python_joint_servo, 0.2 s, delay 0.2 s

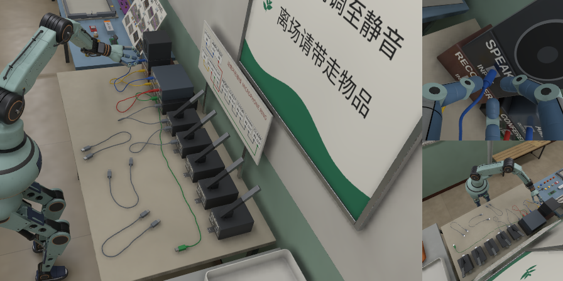R joints -50 56 76 73 -50 13, 583 478 120, 92 1 -40, 21 -87 45, 26, tips 0 -22 146, 17 10 146, -18 10 146. Torso joints 258. Base. Camera 128 -1348 1358, 34 64 -69, 93 -35 13
arm.servo_j([-0.881, 0.975, 1.321, 1.275, -0.880, 0.225])
arm.gripper.move(0.026)
arm.move_thumb(0.000, -0.022, 0.146)
arm.move_index(0.017, 0.010, 0.146)
arm.move_middle(-0.018, 0.010, 0.146)
torso.move(0.258)
base.move(0.000, 0.000, 0.000)

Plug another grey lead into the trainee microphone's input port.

arm.servo_j([-0.865, 0.803, 1.647, 1.090, -0.880, 0.421])
arm.gripper.move(0.033)
arm.move_thumb(0.000, -0.025, 0.146)
arm.move_index(0.021, 0.012, 0.146)
arm.move_middle(-0.021, 0.012, 0.147)
